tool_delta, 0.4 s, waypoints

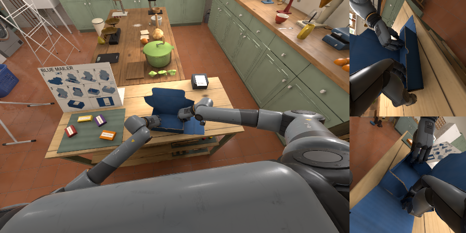R 59 694 391, 1 99 13, -99 0 11, 0, tips 16 36 123, 24 48 124, 6 49 124, -13 50 120. L -144 664 338, -31 90 31, -86 -13 -49, 47, tips 16 -15 124, 26 -78 125, 6 -78 124, -15 -79 121. Head -8 59. Camera 1493, 0 85 52, 100 0 0

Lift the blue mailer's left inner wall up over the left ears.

R501498512501500500500t506538479i498479488m500490494r500498499 L485495511509521523501t500499500i500501500m500499501r500502500
